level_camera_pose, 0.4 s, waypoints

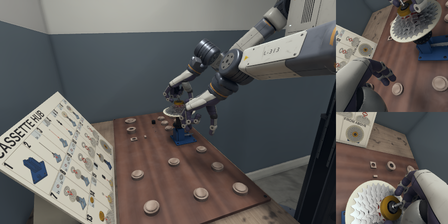R 35 214 683, 0 100 0, -95 0 32, 29, tips 16 17 107, 16 77 107, 7 43 74, -10 40 65, -22 39 59. L 90 247 508, 0 100 0, 85 0 -53, 61, tips 15 -8 124, 24 -85 125, 6 -85 125, -10 -40 66, -21 -39 60. Base. Camera 1210, -2 34 94, 100 5 0
R509554421500600500405500532029t500500500i500500500m500500500r500500500l500500500 L523562377500600500585500447061t500500500i500500500m500500500r500500500l500500500 B500500500

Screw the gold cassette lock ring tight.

R509554421500600499400500496028t501500500r500500501l501500501 L523562377500600500585500447062t500501500r500500499
